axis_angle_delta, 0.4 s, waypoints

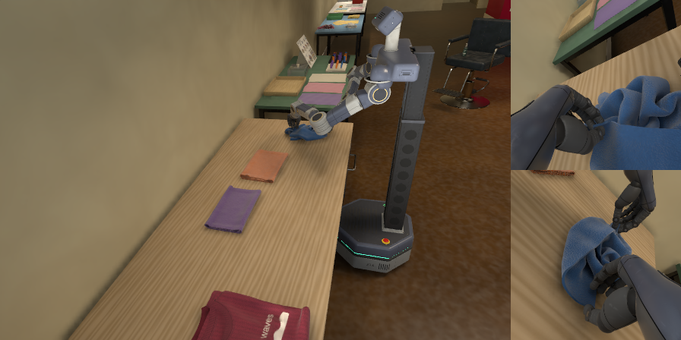R 352 -130 850, 8 1 -100, 99 15 8, 25, tips 16 29 123, 21 69 125, 4 71 125, -12 71 121, -28 73 109. L 537 -88 886, 4 -10 -99, -37 92 -11, 0, tips 16 -43 122, 21 -58 125, 5 -57 125, -12 -54 122, -28 -56 109. Base. Camera 145 1799 1801, 30 -79 -54, -95 -30 -9

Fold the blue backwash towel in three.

right position: 0.3 0.1 -1.4; rotation: 0.26 -0.74 0.62 0.6; gripper: 3.1; thumb: 0.0 -0.6 0.1; index: 0.0 0.1 0.1; middle: 0.0 0.0 0.0; ring: 0.0 0.0 0.0; little: 0.0 0.0 0.0
left position: 0.0 0.0 0.0; thumb: 0.1 -1.3 -0.6; index: -0.1 1.0 -0.3; middle: 0.0 0.4 -0.2; ring: 0.0 0.1 0.0; little: 0.0 0.1 0.0
base: 0.0 0.0 0.0
